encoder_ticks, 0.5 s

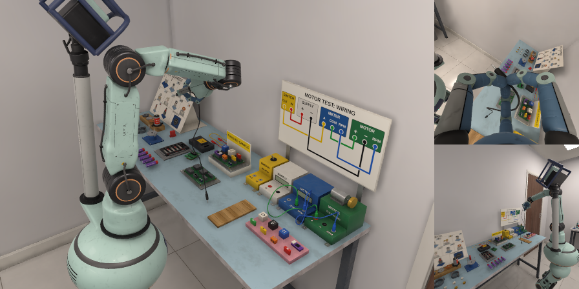R joints 7 -3 107 56 101 -21, 310 167 505, -26 85 -46, 97 23 -12, 2, tips 0 -8 129, 9 3 132, -9 3 132. Torso joints 299. Base. Camera -311 -998 998, 48 73 -48, 83 -56 -2
2133,2008,3260,2691,3200,1809,2,0,-8,129,9,3,132,-9,3,132,299,0,0,2048

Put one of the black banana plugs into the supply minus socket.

2192,2086,3098,2603,3136,1741,0,0,-7,129,0,0,126,-1,1,126,299,0,0,2048
